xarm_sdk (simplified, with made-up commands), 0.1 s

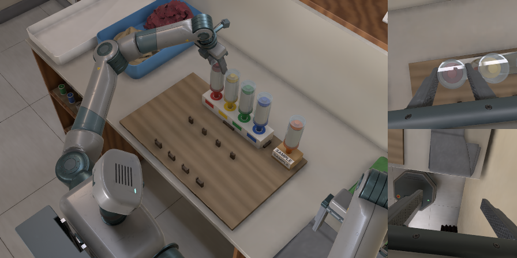R 379 -468 478, 0 0 -100, 0 -100 0, 128. L 752 311 244, 34 0 -94, 1 -100 0, 57. Base. Camera -145 -535 1461, 41 45 -80, 74 -67 0
right.set_servo_cartesian([379.1, -468.0, 477.7, -179.9, 0.2, 0.0])
right.set_gripper_position(850)
left.set_servo_cartesian([752.4, 310.5, 244.4, -179.8, -20.1, 0.2])
left.set_gripper_position(379)
base.move(0.0, 0.0, 0.0)

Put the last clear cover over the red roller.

right.set_servo_cartesian([379.2, -467.7, 477.7, -179.9, 0.1, 0.0])
left.set_servo_cartesian([752.7, 310.7, 244.5, -179.8, -20.2, 0.2])
left.set_gripper_position(478)
